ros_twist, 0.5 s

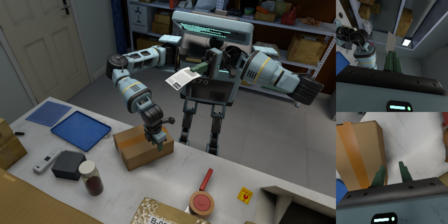R 517 -190 931, -7 7 -99, 63 78 0, 38. L 420 -68 1298, 75 -66 0, 0 -1 100, 0. Base. Camera 1141 -9 1729, -73 -16 -67, -23 97 2

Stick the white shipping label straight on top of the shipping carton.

right_twist: {linear: {x: -0.038, y: -0.164, z: 0.056}, angular: {x: 0.04, y: 0.06, z: -0.26}}
right_gripper: {position: 0.034}
left_twist: {linear: {x: -0.025, y: -0.132, z: -0.170}, angular: {x: 0.00, y: 0.00, z: -0.07}}
left_gripper: {position: 0.000}
cmd_vel: {linear: {x: 0.000, y: 0.000}, angular: {z: 0.000}}
